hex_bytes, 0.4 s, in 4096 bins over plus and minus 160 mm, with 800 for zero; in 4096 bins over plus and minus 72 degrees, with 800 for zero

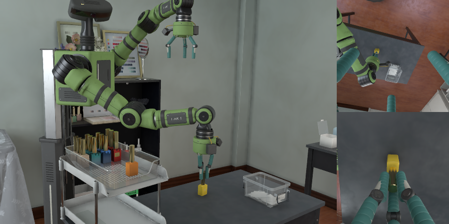R 140 444 1195, 0 100 -1, 99 0 -15, 14. L 58 18 1416, 0 100 0, 21 0 98, 102. Camera 520, 0 17 99, 100 -2 0

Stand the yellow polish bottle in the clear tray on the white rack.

7B87FF5EF80580281DE9A800800800800800800000
